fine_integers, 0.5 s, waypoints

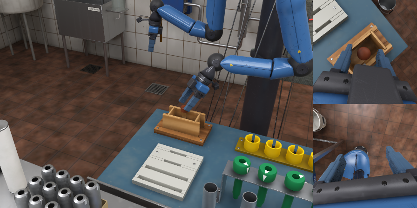R 331 -421 204, 11 -8 -99, -41 -91 3, 94. L 355 112 144, 57 -4 -82, -6 -100 0, 58. Base. Camera 840 1169 891, -27 -80 -54, -95 32 -1
33126,-42144,20401,30087,-6363,1916,9400,35479,11164,14415,29762,-936,9343,5756,0,0,0

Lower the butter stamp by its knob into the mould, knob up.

33103,-42137,20407,30087,-6363,1922,9400,31884,11434,20678,29770,-929,9344,9356,0,-4,0
